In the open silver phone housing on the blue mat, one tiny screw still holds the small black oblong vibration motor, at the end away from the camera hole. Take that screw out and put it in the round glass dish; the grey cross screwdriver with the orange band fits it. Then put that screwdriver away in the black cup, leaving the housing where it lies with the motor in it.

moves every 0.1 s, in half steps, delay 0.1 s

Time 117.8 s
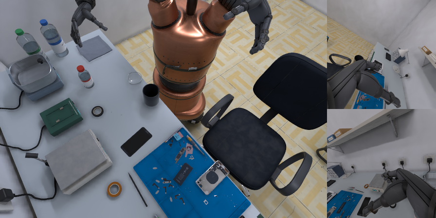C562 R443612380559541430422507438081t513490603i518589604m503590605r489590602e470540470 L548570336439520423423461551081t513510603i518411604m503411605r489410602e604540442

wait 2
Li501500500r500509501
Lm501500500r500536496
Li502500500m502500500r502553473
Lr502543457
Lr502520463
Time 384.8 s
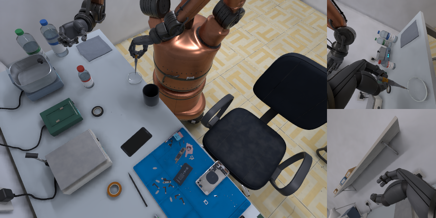C562 R438601362549484414413487453030t513518605i520560605m505560605r491534555e464564463 L477655400470592473595529492006t507470602i518453605m505451606r492474562e567566418

L525452469505488505500
L531466462505488505500
L540482452505486503500
L543492446505486503500
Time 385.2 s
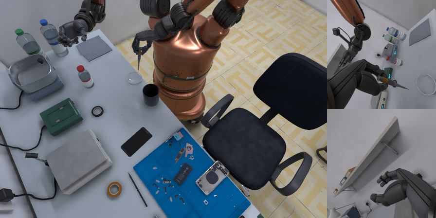C562 R438601362549484414413487453030t513518605i520560605m505560605r491534555e464564463 L482645393469592474595532502006t507470602i518453605m505451606r492474562e578564420

L546500443505486505500
L549502439505484505500
L549502439507484506500
L545502445507486506500
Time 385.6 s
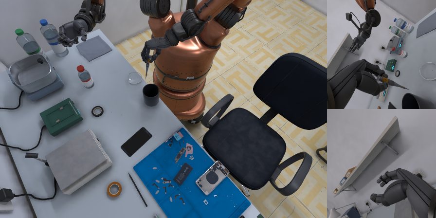C562 R438601362549484414413487453030t513518605i520560605m505560605r491534555e464564463 L492644381469592474593535514006t507470602i518453605m505451606r492474562e587565417

L528502465503492503500
hold
hold
hold
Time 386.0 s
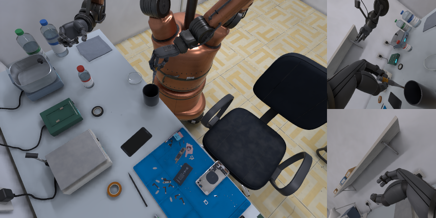C562 R438601362549485414413487453030t513518605i520560605m505560605r491534555e464564463 L498645373469592475591537521006t507470602i518453605m505451606r492474562e592567414

L501530496
L501562494
L501576494
L503576495
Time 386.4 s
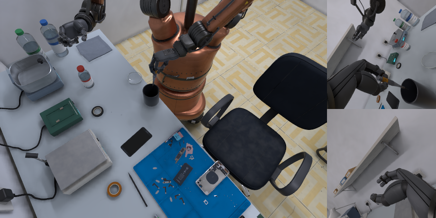C562 R438601362549484414413487453030t513518605i520560605m505560605r491534555e464564463 L498651373469592475591537521006t507470602i518453605m505451606r492474562e589569411

L503570495
L501560494
L500542498
L500524500
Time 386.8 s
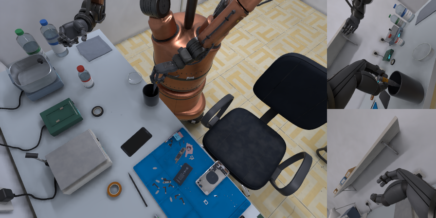C562 R438601362549485414413487453030t513518605i520560605m505560605r491534555e464564463 L499666371469592475591537521006t507470602i518453605m505451606r492474562e583575402

L500514500
L500510500
L502506500
L502504500
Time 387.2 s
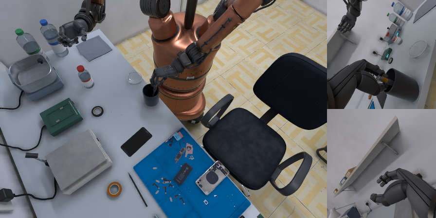C562 R438601362549484414413487453030t513518605i520560605m505560605r491534555e464564463 L499670371468592475591537521005t507470602i518453605m505451606r492474562e581577399

hold
hold
L500500500t501497499i500499500m500501499
Lt500501500i500501500m500501500
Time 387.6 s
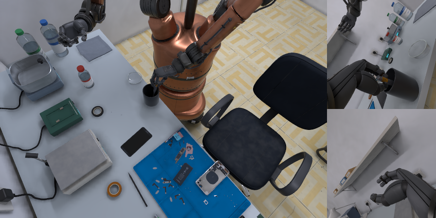C562 R438601362549484414413487453030t513518605i520560605m505560605r491534555e464564463 L499670371468592475591537521005t507470602i518453605m505451606r492474562e581577399

L500500500t500502500i500498500m500498500
Lt500504500i500496500m500496500
Lt502510501i500488500m500488500r500498498
Lt504510501m500490499r500495496
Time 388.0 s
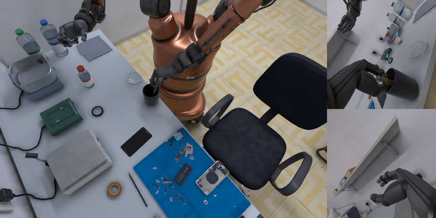C562 R438601362549484414413487453030t513518605i520560605m505560605r491534555e464564463 L499670371469592475591537521012t507473602i519450605m505448606r492474562e581577399

Lt504505501i501493500m500494499r500496498
Lr500496497
Lt502506501i501493500m500494500r499497497
Lt501510501i500489500m500490500
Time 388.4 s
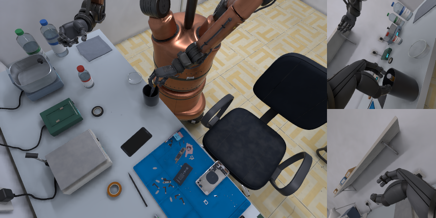C562 R438601362549484414413487453030t513518605i520560605m505560605r491534555e464564463 L499670371469592475591537521028t511481604i519441605m505440605r492469558e581577399

Li500491500r500498499
Lt501506500
hold
hold
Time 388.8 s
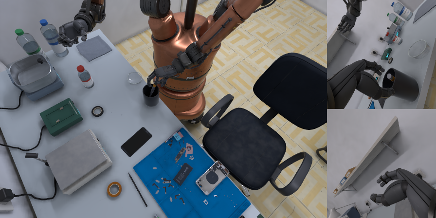C562 R438601362549484414413487453030t513518605i520560605m505560605r491534555e464564463 L499670371469592475591537521047t512490604i520431605m505430605r492466555e581577399

L502494502
L503476505
L507456506
L508444508
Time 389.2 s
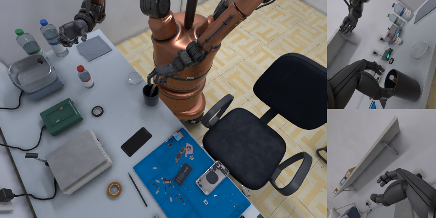C562 R438601362549484414413487453030t513518605i520560605m505560605r491534555e464564463 L499667372469592475591537521048t513491604i520430605m505430605r492466556e582576401

L508434508
L507424506
L505414505
L505404505
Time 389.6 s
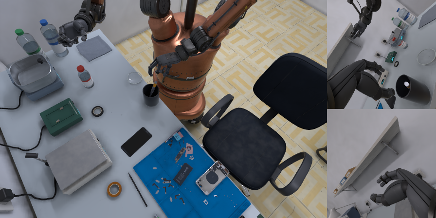C562 R438601362549484414413487453030t513518605i520560605m505560605r491534555e464564463 L501652373469592475591537521048t513491604i520430605m505430605r492466556e590569410

L503408505
L502442500
hold
hold
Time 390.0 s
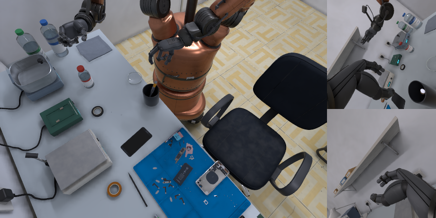C562 R438601362549484414413487453030t513518605i520560605m505560605r491534555e464564463 L502637374469592475591536521048t513491604i520430605m505430605r492466556e599567418

hold
hold
hold
hold
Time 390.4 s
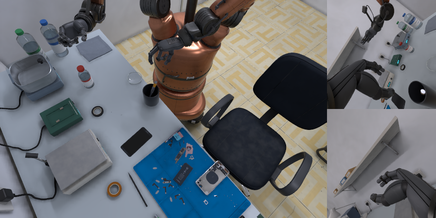C562 R438601362549484414413487453030t513518605i520560605m505560605r491534555e464564463 L502637374469592475591536521048t513491604i520430605m505430605r492466556e599567418

hold
hold
hold
hold
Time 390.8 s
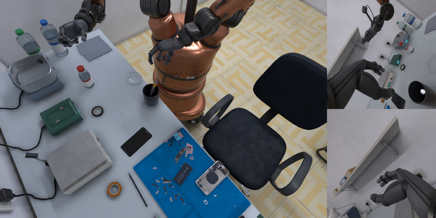C562 R438601362549484414413487453030t513518605i520560605m505560605r491534555e464564463 L502637374469592475591536521048t513491604i520430605m505430605r492466556e599567418

done
